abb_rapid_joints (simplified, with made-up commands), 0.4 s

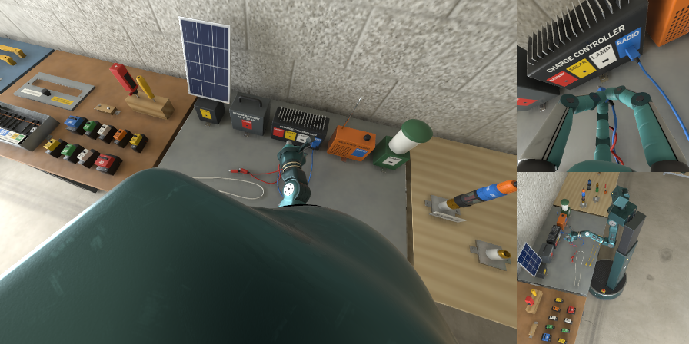R joints -21 -11 119 46 -33 113, 471 206 76, 68 31 -67, -29 -72 -63, 0, tips 0 -2 149, 10 6 151, -10 6 152. Torso joints 646. Base. Head 41 64. Camera 76 41 720, 33 29 -90, 66 -75 0
MoveAbsJ [-21.4,-10.9,118.7,45.7,-33.1,113.2], v10, fine, tool0;
g_MoveTo 0.5;
Set_thumb [0.0,-2.2,149.0];
Set_index [10.5,6.1,151.5];
Set_middle [-9.7,5.6,151.7];
Set_torso [646.2];
Set_base [0.0,0.0,0.0];
Set_head [41.4,64.2];

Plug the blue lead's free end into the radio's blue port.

MoveAbsJ [-12.0,-11.9,115.8,57.0,-31.9,77.7], v300, fine, tool0;
g_MoveTo 17.2;
Set_thumb [0.0,8.8,142.1];
Set_index [-19.5,-7.0,128.5];
Set_middle [20.3,-7.4,128.7];
